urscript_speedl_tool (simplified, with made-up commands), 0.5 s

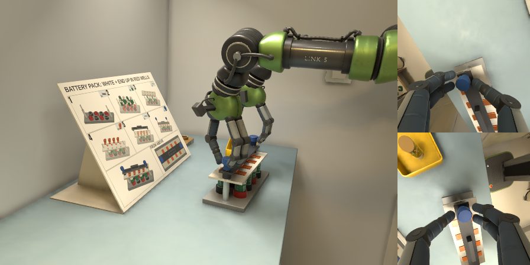R 162 235 875, 16 98 -9, 85 -18 -50, 30, tips 0 -24 145, 12 23 147, -12 23 147. L 71 233 678, 11 98 -14, -60 18 78, 30, tips 0 24 146, 12 -23 147, -12 -23 147. Base. Camera 348, 1 25 97, 100 -4 0

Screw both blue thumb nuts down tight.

right: speedl(in_tool([-0.001, -0.002, 0.000, 0.00, 0.05, -0.27]), a=5)
right: rq_move(194)
right: set_thumb([0.000, 0.000, 0.000])
right: set_index([0.000, 0.000, 0.000])
right: set_middle([0.000, 0.000, 0.000])
left: speedl(in_tool([0.000, 0.002, 0.000, 0.00, -0.04, -0.27]), a=5)
left: rq_move(194)
left: set_thumb([0.000, 0.000, 0.000])
left: set_index([0.000, 0.000, 0.000])
left: set_middle([0.000, 0.000, 0.000])
set_base([0.000, 0.000, 0.000])
